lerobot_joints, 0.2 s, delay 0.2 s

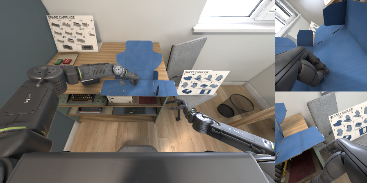R joints -12 71 -34 128 -19 -37 154, 411 -238 794, 44 68 -58, 78 -61 -13, 81, tips 12 -7 104, 17 86 105, 4 86 106, -11 87 102, -24 86 87. L joints 81 27 -106 77 113 -31 -39, 565 15 814, 3 -9 -100, -30 95 -10, 0, tips 12 -39 99, 21 -38 104, 3 -40 104, -10 -42 102, -23 -44 92. Torso joints 680. Base. Head 0 54. Camera 124 -1 1340, 58 0 -81, 0 -100 0
{"right_j1.pos": -12.4, "right_j2.pos": 71.4, "right_j3.pos": -34.1, "right_j4.pos": 128.2, "right_j5.pos": -18.9, "right_j6.pos": -36.5, "right_j7.pos": 153.6, "right_grip.pos": 100, "right_thumb_x.pos": 12.3, "right_thumb_y.pos": -7.4, "right_thumb_z.pos": 104.0, "right_index_x.pos": 17.3, "right_index_y.pos": 85.6, "right_index_z.pos": 105.4, "right_middle_x.pos": 3.6, "right_middle_y.pos": 86.3, "right_middle_z.pos": 105.7, "right_ring_x.pos": -10.6, "right_ring_y.pos": 86.8, "right_ring_z.pos": 101.9, "right_little_x.pos": -24.0, "right_little_y.pos": 86.0, "right_little_z.pos": 86.9, "left_j1.pos": 81.1, "left_j2.pos": 26.9, "left_j3.pos": -106.1, "left_j4.pos": 77.2, "left_j5.pos": 113.5, "left_j6.pos": -30.7, "left_j7.pos": -39.1, "left_grip.pos": 0, "left_thumb_x.pos": 11.6, "left_thumb_y.pos": -38.9, "left_thumb_z.pos": 98.8, "left_index_x.pos": 20.5, "left_index_y.pos": -38.1, "left_index_z.pos": 104.2, "left_middle_x.pos": 2.9, "left_middle_y.pos": -39.6, "left_middle_z.pos": 103.7, "left_ring_x.pos": -10.5, "left_ring_y.pos": -41.9, "left_ring_z.pos": 102.3, "left_little_x.pos": -23.0, "left_little_y.pos": -43.7, "left_little_z.pos": 91.9, "t1.pos": 679.6, "forward.pos": 0.0, "left.pos": 0.0, "turn_left.pos": 0.0, "pan.pos": -0.1, "tilt.pos": 54.5}

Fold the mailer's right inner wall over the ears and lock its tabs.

{"right_j1.pos": -12.3, "right_j2.pos": 69.8, "right_j3.pos": -33.9, "right_j4.pos": 128.7, "right_j5.pos": -15.8, "right_j6.pos": -39.7, "right_j7.pos": 154.8, "right_grip.pos": 100, "right_thumb_x.pos": 12.3, "right_thumb_y.pos": -7.7, "right_thumb_z.pos": 104.8, "right_index_x.pos": 17.3, "right_index_y.pos": 85.9, "right_index_z.pos": 105.5, "right_middle_x.pos": 3.7, "right_middle_y.pos": 86.5, "right_middle_z.pos": 105.7, "right_ring_x.pos": -10.0, "right_ring_y.pos": 87.3, "right_ring_z.pos": 102.5, "right_little_x.pos": -23.9, "right_little_y.pos": 86.2, "right_little_z.pos": 87.0, "left_j1.pos": 80.5, "left_j2.pos": 26.6, "left_j3.pos": -106.3, "left_j4.pos": 76.8, "left_j5.pos": 113.4, "left_j6.pos": -30.6, "left_j7.pos": -39.3, "left_grip.pos": 0, "left_thumb_x.pos": 7.5, "left_thumb_y.pos": -35.1, "left_thumb_z.pos": 99.8, "left_index_x.pos": 23.1, "left_index_y.pos": -43.3, "left_index_z.pos": 105.3, "left_middle_x.pos": 2.9, "left_middle_y.pos": -40.7, "left_middle_z.pos": 104.7, "left_ring_x.pos": -10.5, "left_ring_y.pos": -42.5, "left_ring_z.pos": 102.3, "left_little_x.pos": -22.6, "left_little_y.pos": -44.2, "left_little_z.pos": 91.8, "t1.pos": 679.1, "forward.pos": 0.0, "left.pos": 0.0, "turn_left.pos": 0.0, "pan.pos": -0.1, "tilt.pos": 54.4}
